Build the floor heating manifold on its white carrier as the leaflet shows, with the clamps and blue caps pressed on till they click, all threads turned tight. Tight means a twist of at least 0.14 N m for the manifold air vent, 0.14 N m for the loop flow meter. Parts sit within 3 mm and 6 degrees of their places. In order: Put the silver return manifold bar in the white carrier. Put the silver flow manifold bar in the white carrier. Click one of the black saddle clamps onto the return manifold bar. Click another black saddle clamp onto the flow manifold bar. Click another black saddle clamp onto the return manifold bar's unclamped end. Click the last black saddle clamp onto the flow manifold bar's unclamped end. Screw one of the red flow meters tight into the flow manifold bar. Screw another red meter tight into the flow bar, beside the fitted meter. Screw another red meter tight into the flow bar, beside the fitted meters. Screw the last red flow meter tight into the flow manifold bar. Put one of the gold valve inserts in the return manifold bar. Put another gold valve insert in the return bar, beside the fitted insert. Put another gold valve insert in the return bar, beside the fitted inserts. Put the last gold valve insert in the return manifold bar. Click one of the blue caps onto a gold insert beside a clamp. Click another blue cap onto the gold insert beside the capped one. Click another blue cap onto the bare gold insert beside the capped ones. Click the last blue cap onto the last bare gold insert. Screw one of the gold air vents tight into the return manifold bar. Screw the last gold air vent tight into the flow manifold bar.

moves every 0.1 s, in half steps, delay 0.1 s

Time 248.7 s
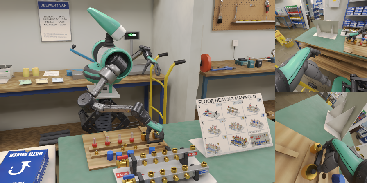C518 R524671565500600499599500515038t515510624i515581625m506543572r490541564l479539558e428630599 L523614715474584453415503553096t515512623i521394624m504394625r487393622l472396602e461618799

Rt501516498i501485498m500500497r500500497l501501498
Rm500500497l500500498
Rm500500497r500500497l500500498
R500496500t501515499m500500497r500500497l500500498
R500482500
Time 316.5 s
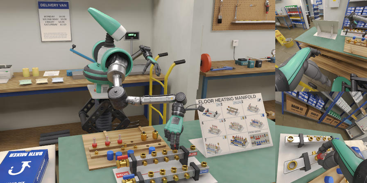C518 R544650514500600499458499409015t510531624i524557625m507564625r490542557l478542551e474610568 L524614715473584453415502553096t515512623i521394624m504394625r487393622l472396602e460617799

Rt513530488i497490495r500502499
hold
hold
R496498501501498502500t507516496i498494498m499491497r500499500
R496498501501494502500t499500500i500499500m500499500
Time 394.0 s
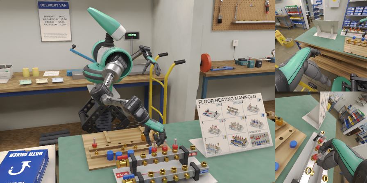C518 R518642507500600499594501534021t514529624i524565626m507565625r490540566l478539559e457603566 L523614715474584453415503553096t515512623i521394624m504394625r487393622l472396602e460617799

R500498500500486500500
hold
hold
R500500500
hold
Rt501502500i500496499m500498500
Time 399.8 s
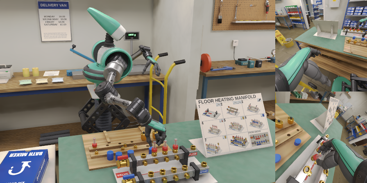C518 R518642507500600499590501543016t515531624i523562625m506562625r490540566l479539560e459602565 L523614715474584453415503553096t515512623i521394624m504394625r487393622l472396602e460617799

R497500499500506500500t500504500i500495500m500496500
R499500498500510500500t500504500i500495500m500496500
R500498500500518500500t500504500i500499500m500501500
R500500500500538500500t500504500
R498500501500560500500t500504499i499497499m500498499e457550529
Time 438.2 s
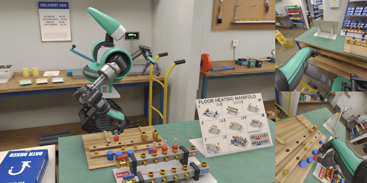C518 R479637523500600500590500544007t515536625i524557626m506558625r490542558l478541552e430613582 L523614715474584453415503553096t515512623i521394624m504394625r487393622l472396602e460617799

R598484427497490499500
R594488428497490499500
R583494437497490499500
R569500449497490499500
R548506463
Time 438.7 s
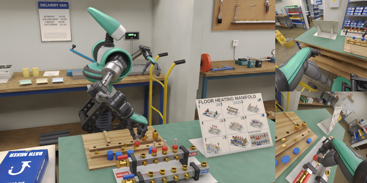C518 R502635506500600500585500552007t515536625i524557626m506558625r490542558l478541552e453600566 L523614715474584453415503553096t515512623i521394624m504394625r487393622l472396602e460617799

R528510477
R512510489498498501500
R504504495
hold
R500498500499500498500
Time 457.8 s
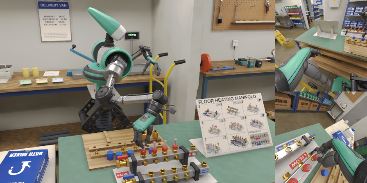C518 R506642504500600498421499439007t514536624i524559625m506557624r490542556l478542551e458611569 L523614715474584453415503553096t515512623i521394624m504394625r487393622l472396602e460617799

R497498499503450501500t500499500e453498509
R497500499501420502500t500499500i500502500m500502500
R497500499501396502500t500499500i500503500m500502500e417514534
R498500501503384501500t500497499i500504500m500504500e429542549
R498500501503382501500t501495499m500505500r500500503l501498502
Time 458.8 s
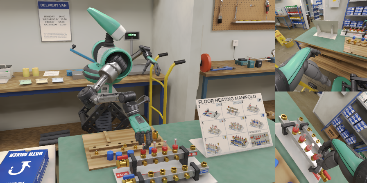C518 R506642503498600499577501436021t515529624i524564625m506565625r490542562l478539556e434613579 L523614715474584453415503553096t515512623i521394624m504394625r487393622l472396602e460617799

R501500497502382499500r500500502e564494462
R502500499502380499500
R503500501503384498500r500499501l500500501
R503496501502408499500r500499501
R501496502502438499500
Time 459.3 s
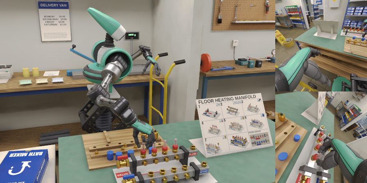C518 R506642503500600499596501530021t515529624i524565625m506565626r490541565l479539559e452605568 L523614715474584453415503553096t515512623i521394624m504394625r487393622l472396602e460617799

R499498503500468500500r500499501
R498500501500486500500
hold
hold
hold
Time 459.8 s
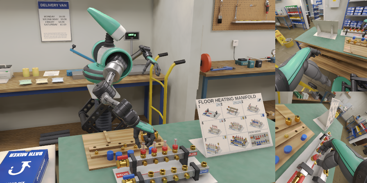C518 R506642503500600499590500544021t515529624i524565625m506565626r490540566l479539559e456602566 L523614715474584453415503553096t515512623i521394624m504394625r487393622l472396602e460617799

R500498500500502500500t500504500i500496500m500494499
R500498500500504500500
Rt500504500i500496500m500495500
R498500501500504500500t500504500i500496500m500496500
R500500500500510500500i500496500m500496500
R500500500500520500500t500504500i500496500m500498500
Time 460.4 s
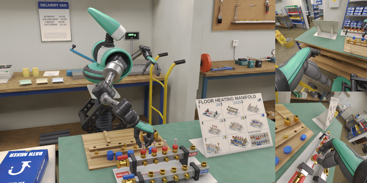C518 R506642503500600499592500540010t515534624i524559625m506558625r490540566l479539559e455603566 L523614715474584453415503553096t515512623i521394624m504394625r487393622l472396602e460617799

R500500500498538501500t500501500i499500500
R498500501498560501500t501505498i499499499m500498499r500500499
R498500501500586500500t502509497i499497499m500496498r500500497l501501498
R498500501499604498500t502511496i499494498m500495497
R498500501499614498500r500500497l501500497
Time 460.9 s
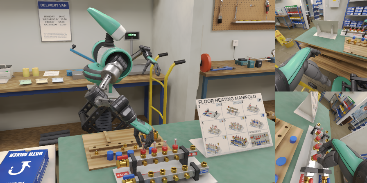C518 R506642503499600499599501490008t514535624i524559625m506557625r490540564l479539558e445611572 L523614715473584453415503553096t515512623i521394624m504394625r487393622l472396602e460617799

R501498502499616498500i499494498m500495498r500500497l500500498
R501498502499618498500t502509498l500500498
R501500502499618498500r500500497l500500498
R501500502499616498500
R503498501500616500500r500501497l500501498
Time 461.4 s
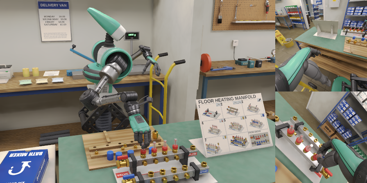C518 R506642504500600499532499405007t514536624i524558625m506557625r490540560l479539554e437619581 L523614715474584453415503553096t515512623i521394624m504394625r487393622l472396602e460617799

R502498499500618500500
R502500499501618502500e580492461
R502500499501618502500t503510497r500501498l500501498
R502498499501614502500e593474460
R500498500501592502500e552434451
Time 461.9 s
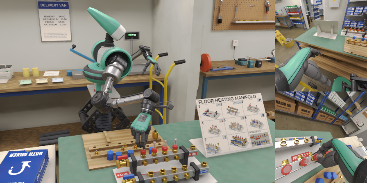C518 R506642504501600499435499424007t514535624i524558625m506557625r490541557l478541551e457618573 L523614715474584453415503553096t515512623i521394624m504394625r487393622l472396602e460617799

R500498500501564502500r500501499l500501499e515404450
R498498501502534503500
Re504470488
R498498501503502501500
hold
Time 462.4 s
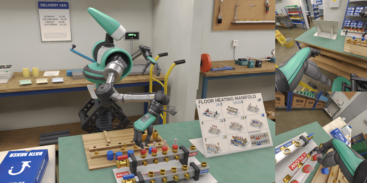C518 R506642504499600499416499446007t514535624i524558625m506556625r490542556l478542551e458605567 L523614715474584453415503553096t515512623i521394624m504394625r487393622l472396602e460617799

Rt503508498i499496499m500496499
R499498498502498499500t501503499i500499499m500499499
R499498498500492500500t500499500i500501500m500501500
R499498498500474500500t500499500i500501500
R500498500500452500500t500499500i500502500m500502500
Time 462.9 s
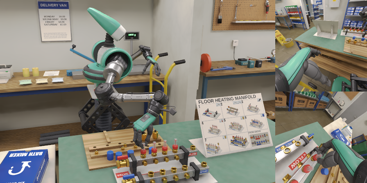C518 R506642504499600499420499440010t514533624i524559625m506557625r490542556l478542551e456605567 L523614715474584453415503553096t515512623i521394624m504394625r487393622l472396602e460617799

R500500500500426500500t500498500i500503500m500503500e438518522
R498500501500406500500t500495500i500505500m500507500r500499502l500499501e432540538
R498500501502398499500m500507500r500497503e437556549
R498500501502396499500t501497500m500504500r500499506l501498505e449558553
R498502501500394500500r500499504l501499503e454544547
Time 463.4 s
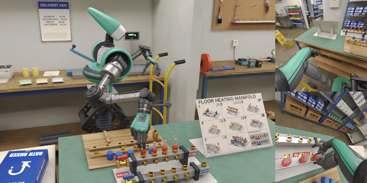C518 R506642504499600500488500401021t514528624i524564625m507565625r490540559l478541552e441615576 L523614715473584453415503553096t515512623i521394624m504394625r487393622l472396602e460617799

R500500500499394498500t501500500r500500503l501499506
R500500500499394498500r500500502
R499500498501396497500r500500502l500499504
R499500498502396499500r500500502l500500502
R499500498502396499500r500500502l500500501e528498484
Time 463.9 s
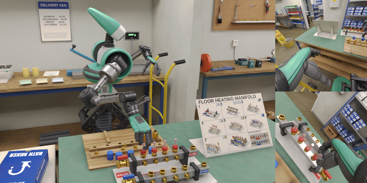C518 R505642504498600499573501432021t515528624i524564625m507565625r490540564l478539559e434615580 L523614715474584453415503553096t515512623i521394624m504394625r487393622l472396602e460617799

R502500499501394497500r500500502
R503500501502394496500
R502500499502394499500
R502498499500398500500
R503496501500418500500
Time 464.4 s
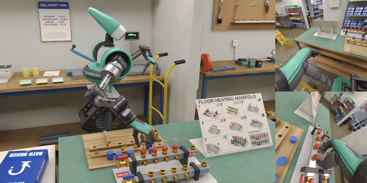C518 R506642503499600499600501510021t515528624i524564625m507565625r490540565l479539559e445610572 L523614715474584453415503553096t515512623i521394624m504394625r487393622l472396602e460617799

R501498502500442500500
R500498500500468500500
R498500501500486500500
hold
hold
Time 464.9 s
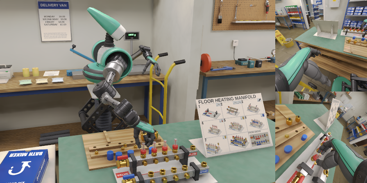C518 R506642503500600499589500546021t515528624i524564625m507565625r490540565l479539559e456601566 L523614715474584453415503553096t515512623i521394624m504394625r487393622l472396602e460617799

hold
R501498497t500503500i500498500m500497500
R501498497500502500500t500505500i500495500m500495500
R499498498500504500500t500505500m500495500
R500500500498506501500t500505500i500495500m500495500
R500500500500510500500t500505500i500495500m500495500
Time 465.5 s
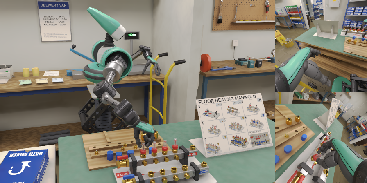C518 R506642503500600499590501544012t515533624i524560625m506560625r490540565l479539559e456602566 L523614715474584453415503553096t515512623i521394624m504394625r487393622l472396602e460617799

R500500500500518500500t500502500i500495500m500495500
R500500500500538500500t500502499i499499499m500499499
R497500499500560500500t501507498i499498499m500498499
R497500499500586500500t501512496i498496498m499497497r500500497l500500497
R498500501499606498500t502512496i499494498m499495497l501500497
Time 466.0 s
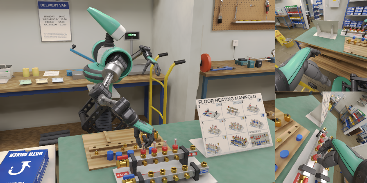C518 R506642503499600499599501511008t514535624i524559626m507558626r490540565l479539559e445610572 L523614715473584453415503553096t515512623i521394624m504394625r487393622l472396602e460617799

R499500503499614498500i498493498r500500497
R501500502499616498500t503510497m500496499r500500497l501501498
R503500501500616500500i498492497l500500498
R503500501499618498500r500500497l500500498
R500500500499618498500r500500497l500500498
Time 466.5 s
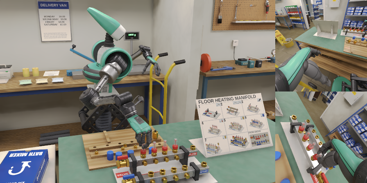C518 R506642503499600500561500421006t514536624i524558625m506556625r491540561l479540555e435618582 L523614715474584453415503553096t515512623i521394624m504394625r487393622l472396602e460617799

R502500499500618500500
R502500499501618502500t504511497m500497499r499501498l500501498
R502500499501618502500
R502500499501618502500e592490461
R502500499501614502500i498494498m500498499r500501499l500501499
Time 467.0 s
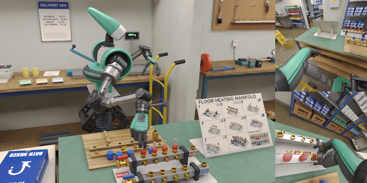C518 R506642504501600499462500407006t513536624i524558625m506556625r490541557l479541552e452620575 L523614715474584453415503553096t515512623i521394624m504394625r487393622l472396602e460617799

R501498497499588503500e561458462
R501498497501560502500e518420455
R499500498501534502500t505511497r500501499e497424463
R497500499503516501500
hold
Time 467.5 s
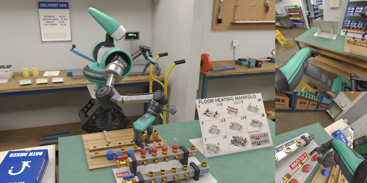C518 R506642503500600498417499444006t513536624i523558625m506556625r490542556l478542551e458607567 L523614715474584453415503553096t515512623i521394624m504394625r487393622l472396602e460617799

hold
R499498498503498501500t504508497i499495498m500498499r500501500
R499498498503492501500t501502500i500499500m500499500r500501500
R499498498501474502500t500499500i500501500m500501500r500499500
R499498498501452502500t500499500i500502500m500502500r500499500e452494508
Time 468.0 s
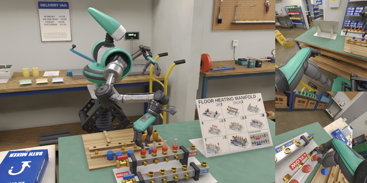C518 R506642503500600499419499442008t513534625i524558626m506556625r490543556l478542551e457607568 L523614715474584453415503553096t515512623i521394624m504394625r487393622l472396602e460617799

R497500499503424501500t500499500i500502500m500503500
R498500501503404501500t500499500i500503500m500503500e427536539
R498500501502394499500t501495499i500505500m500506500r500500502l500499501e439562553
R498502501500390500500r500500504e444554554
R498502501500390500500t501497500m500504500r500499503l501498505e449532543
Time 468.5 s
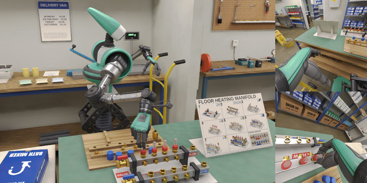C518 R506642503500600500482500402017t514530624i524563625m506562625r490541557l478541552e441615577 L523614715474584453415503553096t515512623i521394624m504394625r487393622l472396602e460617799

R498500501500390500500r500499506l500500504e466524535
R497500499502392499500l500499503
R499500498502392499500t501501500r500500504l500500502
R498502497502392499500
R499500498501390497500r500500502l500500502
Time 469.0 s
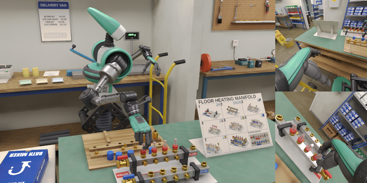C518 R506642504498600499571501430021t515528624i524565625m506564625r490540564l478540557e435615580 L523614715474584453415503553096t515512623i521394624m504394625r487393622l472396602e460617799

R501500497501390497500
R502500499502390499500
R502498499502390499500l501500501
R503498501502396499500
R503498501502416499500
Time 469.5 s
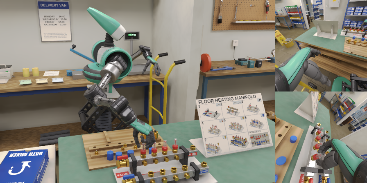C518 R506642503499600499598501520021t515529624i524565625m506564625r490540566l479540559e451604568 L523614715474584453415503553096t515512623i521394624m504394625r487393622l472396602e460617799

R501498502500440500500
R498498501500466500500
hold
R500498500501496502500
R500500500
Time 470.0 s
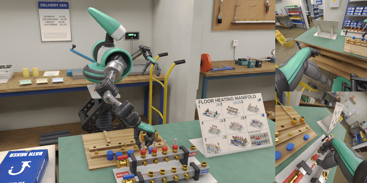C518 R506642503500600499584500554021t515529624i524565625m506564625r490540566l479540559e460598564 L523614715474584453415503553096t515512623i521394624m504394625r487393622l472396602e460617799

hold
R500500500
Rt500503500i500497500m500498500
R500498500500502500500t500505500i500495500m500496500
R498498501499504498500t500505500i500495500
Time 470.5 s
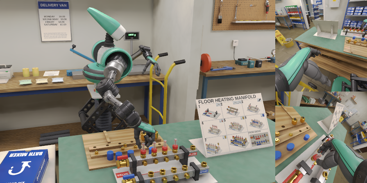C518 R506642503499600500584501555016t515531624i524562625m506563625r490540566l479540559e461598564 L523614715474584453415503553096t515512623i521394624m504394625r487393622l472396602e460617799

R498498501499504498500t500505500i500495500m500496500
R500500500500504500500t500504500i500495500m500496500
R500500500500510500500t500501500i500494500m500496501
R500500500500520500500t500500499i500500499m500496500
R500500500500538500500t500502499i500499499m501500500
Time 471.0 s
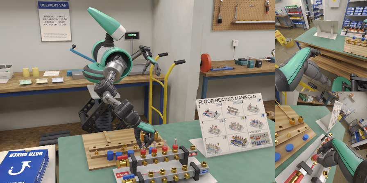C518 R506642503500600499588501547009t515533625i524557626m506557626r490540566l479540559e457600565 L523614715474584453415503553096t515512623i521394624m504394625r487393622l472396602e460617799

R497500499500558500500t501508498i499496498m500499498
R497500499500582500500t501512497i499493498m500497498r500500497l500500498e436568545
R498500501499600498500
R501500502499608498500t503510497i498492498m500495498l501500497
R501500502499610498500t504510497r500500497e452546551
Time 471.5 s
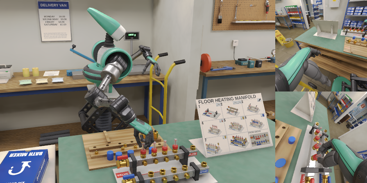C518 R505642503499600499597501475006t513536624i525557626m506557625r490540563l479540557e441615576 L523614715474584453415503553096t515512623i521394624m504394625r487393622l472396602e461617799

R501500502500610500500t504511497i498492498m500494498l501500498
R500500500502608499500r500500497l500500498
R500500500499608498500m499495498r500500497l500500498
R501502502500610500500t505512496l500500498
R501502502500610500500r499501497l500501498
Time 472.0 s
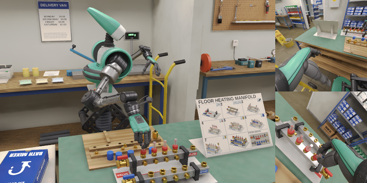C518 R506642504500600499534499406006t514536624i525557626m506557625r491540559l479540554e439621582 L523614715474584453415503553096t515512623i521394624m504394625r487393622l472396602e460617799

R502500499500610500500e553498472
R502500499501610502500
R502500499501606502500i497492497r500501499l500501499e575486462
R502500499501586502500
R500500500501564502500
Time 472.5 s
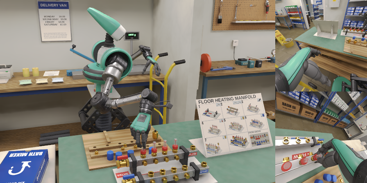C518 R506642504501600498446499416006t514536624i524556626m505556625r490541557l478541552e454621575 L523614715474584453415503553096t515512623i521394624m504394625r487393622l472396602e460617799

R500500500501550502500t506512496m500497498r500501499
R499500498501546502500e522456471
R499498498503546501500e495410453
R499500498503548501500e494392451
R498500501503542501500e507412464
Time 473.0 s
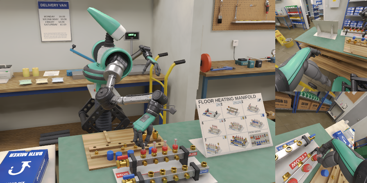C518 R506642503500600498416499447006t514535624i524556626m505556624r490542556l478542551e459606567 L523614715474584453415503553096t515512623i521394624m504394625r487393622l472396602e460617799

R498498501501524502500
hold
hold
R500500500502500499500
hold
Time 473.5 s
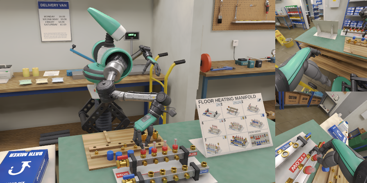C518 R506642504500600499410499456006t514535624i524557626m505556624r490542556l478542551e460601565 L523614715474584453415503553096t515512623i521394624m504394625r487393622l472396602e460617799

hold
R499500498500498500500t504508498i499495498m500498499
R497500499500492500500t501501500i500499500m500499500
R497500499500474500500t500499500i500501500m500501500
R499500498500452500500t500499500i500502500m500502500e460516512
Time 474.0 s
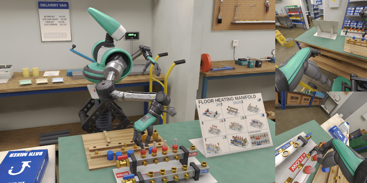C518 R506642504500600499414499448008t514534625i524557626m505556624r490542556l478542551e457601565 L523614715473584453415503553096t515512623i521394624m504394625r487393622l472396602e460617799

R500500500502424499500t500498500i499502500m500503500e441540527
R498502501502402499500t500498500i500503500m500503500e431558541
R498500501500390500500t500493500i500509500m500509501r500499502l500499501e429564552
R498500501498388501500t501489500i500512500m500512501r500499504l501497503e436556555
R501504502498388501500t501492500m501510501l500498505e452554554
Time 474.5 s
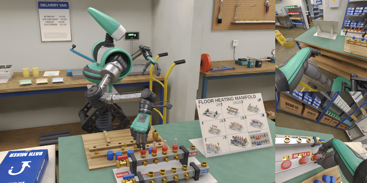C518 R506642504499600500482500402024t514527625i524566626m505566625r490541558l478540553e441614575 L523614715473584453415503553096t515512623i521394624m504394625r487393622l472396602e460617799

R500510500500388500500i500505499r500499506l500500504
R502516499501388497500l500500503
R502518499501394497500m500501500r500499505
R502518499501412497500r500500502l500500502
R503520501501432497500r500500502l500500502
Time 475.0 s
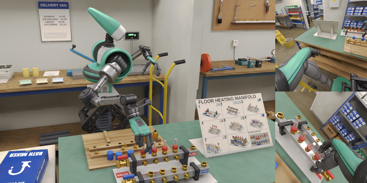C518 R506646504498600499568501427034t515522625i524571625m506571625r490540565l478539557e434616581 L523614715474584453415503553096t515512623i521394624m504394625r487393622l472396602e460617799

R503518501501452497500
R501516502499468498500l501500501
R501508502499484498500
R499504503500492500500
hold
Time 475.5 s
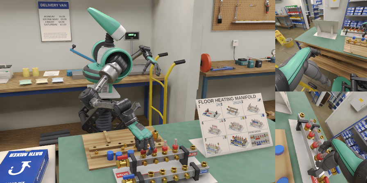C518 R506650504500600499585500448034t515522625i524571625m506571625r490540566l479539559e435616581 L523614715474584453415503553096t515512623i521394624m504394625r487393622l472396602e460617799

R500500500
hold
hold
R500498500502502499500t500503500i500498500m500497500
Rt500506500i500496500m500495500
R498498501500504500500m500495500
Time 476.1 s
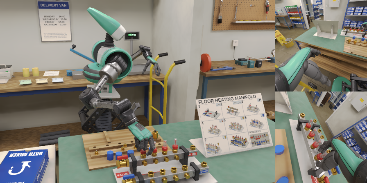C518 R506649504500600499585500447029t515525625i524569625m506569626r490540566l479539559e435616580 L523614715474584453415503553096t515512623i521394624m504394625r487393622l472396602e460617799

R499500503500504500500t500505500i500496500m500495500
R500500500500504500500t500505500i500496500m500495500
R500500500500504500500t500505500i500496501m500495500
R500500500500512500500t500500499i500496500m500500499
R500500500500522500500i500495500
